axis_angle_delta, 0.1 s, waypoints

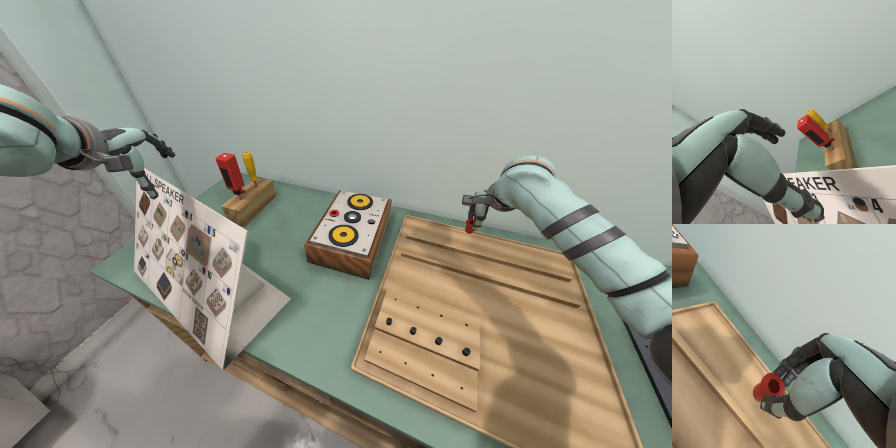R 701 -252 117, 1 0 -100, 99 -14 1, 23, tips 13 20 105, 17 56 105, 4 54 105. L 539 398 317, 34 6 -94, -92 -18 -35, 81, tips 13 8 104, 18 -86 105, 3 -87 105. Base. Head 9 29. Camera 205 15 524, 73 13 -67, 15 -99 -3

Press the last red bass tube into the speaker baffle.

right position: 0.2 7.3 1.1; rotation: 0.05 0.02 1.00 6.6; gripper: 0.8; thumb: 0.0 0.6 -0.1; index: 0.1 -0.5 0.0; middle: 0.0 0.0 0.0
left position: 0.0 0.0 0.0; rotation: 0.05 0.14 0.99 0.6; index: 0.0 0.0 0.0; middle: 0.0 0.1 0.0
base: 0.0 0.0 0.0
head: -0.3 0.2
